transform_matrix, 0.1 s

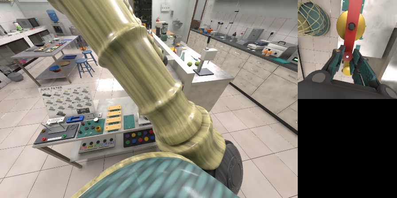R 499 -474 329, 0 0 -100, 78 -62 0, 25. Base. Head -41 44. Camera 113 -54 804, 55 -47 -69, -65 -76 0
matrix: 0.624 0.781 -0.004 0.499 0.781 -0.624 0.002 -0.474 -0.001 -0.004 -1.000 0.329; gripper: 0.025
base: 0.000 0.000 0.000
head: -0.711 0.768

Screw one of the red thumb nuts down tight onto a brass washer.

matrix: 0.876 0.483 -0.003 0.498 0.483 -0.876 0.004 -0.473 -0.001 -0.005 -1.000 0.330; gripper: 0.040
